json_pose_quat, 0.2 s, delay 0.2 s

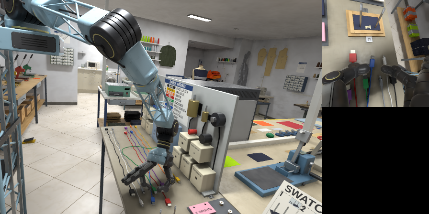R 527 -402 48, -34 -43 -83, -94 21 28, 27, tips 0 -27 158, 30 125 157, 0 24 160, -30 124 157. Base. Camera 230 -982 565, 43 87 -24, 90 -41 11
{"arm": {"position": [0.527, -0.402, 0.048], "rotation": [0.282, 0.627, -0.724, 0.052], "gripper": 0.027, "thumb": [0.000, -0.027, 0.158], "index": [0.030, 0.125, 0.157], "middle": [0.000, 0.024, 0.160], "ring": [-0.030, 0.124, 0.157]}, "base": [0.000, 0.000, 0.000]}

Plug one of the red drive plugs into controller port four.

{"arm": {"position": [0.520, -0.405, 0.062], "rotation": [0.299, 0.623, -0.717, 0.090], "gripper": 0.030, "index": [0.030, 0.124, 0.157], "middle": [0.000, 0.026, 0.160]}}
